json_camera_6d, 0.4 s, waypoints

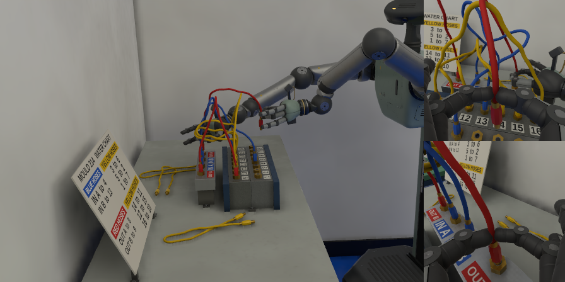R -44 -3 1918, -63 44 -64, -76 -15 63, 0, tips 0 -11 128, 23 78 145, 0 7 131, -23 77 145. L 172 -94 1838, -98 18 -8, -13 -29 95, 1, tips 0 11 129, 23 -77 146, 0 -8 131, -23 -78 145. Base. Camera 726, -5 -95 -30
{"right": {"position": [-0.044, -0.003, 1.918], "rotation": [-0.184, -0.882, -0.433, -0.758, -0.154, 0.634], "gripper": 0.000, "thumb": [0.000, -0.011, 0.128], "index": [0.023, 0.078, 0.145], "middle": [0.000, 0.007, 0.131], "ring": [-0.023, 0.077, 0.145]}, "left": {"position": [0.172, -0.094, 1.838], "rotation": [-0.144, -0.942, -0.303, -0.126, -0.286, 0.950], "gripper": 0.001, "thumb": [0.000, 0.011, 0.129], "index": [0.023, -0.077, 0.146], "middle": [0.000, -0.008, 0.131], "ring": [-0.023, -0.078, 0.145]}, "base": [0.000, 0.000, 0.000]}

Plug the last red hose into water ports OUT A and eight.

{"right": {"position": [-0.044, 0.005, 1.926], "rotation": [-0.190, -0.880, -0.436, -0.753, -0.155, 0.639], "gripper": 0.000, "thumb": [0.000, 0.006, 0.117], "index": [0.023, 0.077, 0.145], "middle": [0.000, -0.021, 0.108], "ring": [-0.023, 0.078, 0.145]}, "left": {"position": [0.171, -0.094, 1.837], "rotation": [-0.148, -0.939, -0.311, -0.128, -0.294, 0.947], "gripper": 0.001, "thumb": [0.000, 0.002, 0.124], "index": [0.023, -0.076, 0.146], "middle": [0.000, 0.006, 0.122], "ring": [-0.023, -0.077, 0.146]}, "base": [0.000, 0.000, -0.001]}
